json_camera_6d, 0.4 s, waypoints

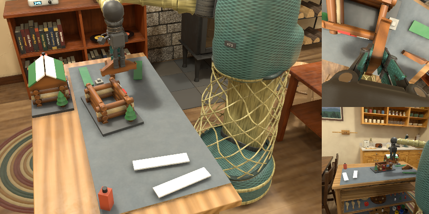R -189 -198 1446, 1 81 58, -41 -53 74, 21. Base. Camera 851, -1 -82 -57
{"arm": {"position": [-0.189, -0.198, 1.446], "rotation": [-0.910, 0.248, -0.333, -0.415, -0.527, 0.742], "gripper": 0.021}, "base": [0.000, 0.000, 0.000]}

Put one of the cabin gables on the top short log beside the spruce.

{"arm": {"position": [-0.191, -0.123, 1.348], "rotation": [-0.894, 0.265, -0.361, -0.448, -0.511, 0.734], "gripper": 0.012}, "base": [0.000, 0.000, 0.000]}
